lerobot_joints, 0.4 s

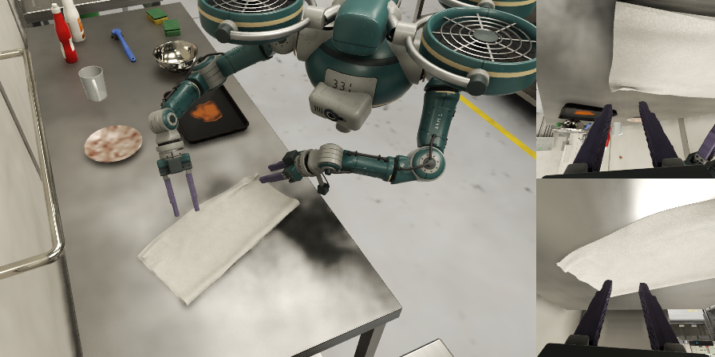R joints 19 57 -17 80 88 -62 -45, 415 -319 79, 46 43 -77, -63 78 6, 40. L joints 45 10 -79 95 70 -49 -25, 216 -170 78, -17 -75 -64, 98 -15 -8, 40. Torso joints 630. Camera 1094 150 977, -67 -24 -70, -35 93 1
{"right_j1.pos": 19.2, "right_j2.pos": 57.2, "right_j3.pos": -16.9, "right_j4.pos": 79.9, "right_j5.pos": 87.8, "right_j6.pos": -62.0, "right_j7.pos": -44.9, "right_grip.pos": 50, "left_j1.pos": 45.2, "left_j2.pos": 10.0, "left_j3.pos": -79.1, "left_j4.pos": 95.3, "left_j5.pos": 70.2, "left_j6.pos": -49.4, "left_j7.pos": -25.5, "left_grip.pos": 49, "t1.pos": 630.2}

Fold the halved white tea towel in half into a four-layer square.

{"right_j1.pos": -6.1, "right_j2.pos": 64.6, "right_j3.pos": -3.8, "right_j4.pos": 91.9, "right_j5.pos": 106.4, "right_j6.pos": -65.9, "right_j7.pos": -73.2, "right_grip.pos": 50, "left_j1.pos": 46.0, "left_j2.pos": 17.3, "left_j3.pos": -76.1, "left_j4.pos": 93.0, "left_j5.pos": 85.4, "left_j6.pos": -52.5, "left_j7.pos": -47.4, "left_grip.pos": 49, "t1.pos": 630.2}
